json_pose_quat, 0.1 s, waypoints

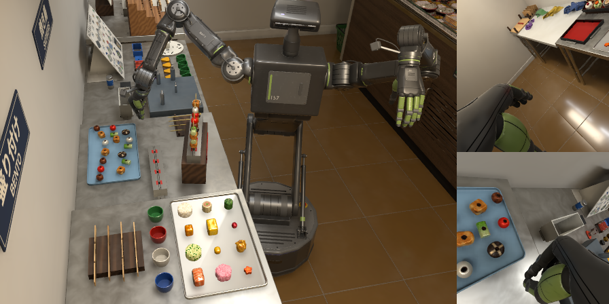R 72 -611 72, 9 20 -97, -64 -73 -21, 0, tips 14 36 124, 18 48 124, 6 44 69, -10 41 61, -22 40 56. L 480 290 431, 0 0 -100, -100 0 0, 96, tips 15 12 123, 21 -106 124, 4 -106 125, -13 -107 122, -28 -104 102. Base. Camera 1628 -174 1161, -78 -3 -63, -6 100 3
{"right": {"position": [0.072, -0.611, 0.072], "rotation": [0.112, -0.931, 0.347, -0.006], "gripper": 0.000, "thumb": [0.014, 0.036, 0.124], "index": [0.018, 0.048, 0.124], "middle": [0.006, 0.044, 0.069], "ring": [-0.010, 0.041, 0.061], "little": [-0.022, 0.040, 0.056]}, "left": {"position": [0.480, 0.290, 0.431], "rotation": [0.000, 0.707, -0.707, 0.000], "gripper": 0.096, "thumb": [0.015, 0.012, 0.123], "index": [0.021, -0.106, 0.124], "middle": [0.004, -0.106, 0.125], "ring": [-0.013, -0.107, 0.122], "little": [-0.028, -0.104, 0.102]}, "base": [0.000, 0.000, 0.000]}

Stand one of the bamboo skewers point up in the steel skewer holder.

{"right": {"position": [0.040, -0.547, 0.092], "rotation": [0.168, -0.866, 0.454, 0.130], "gripper": 0.001, "thumb": [0.015, 0.040, 0.123], "index": [0.018, 0.049, 0.125], "middle": [0.006, 0.044, 0.070], "little": [-0.021, 0.040, 0.056]}, "left": {"position": [0.480, 0.290, 0.432], "rotation": [0.001, 0.707, -0.707, 0.000]}}
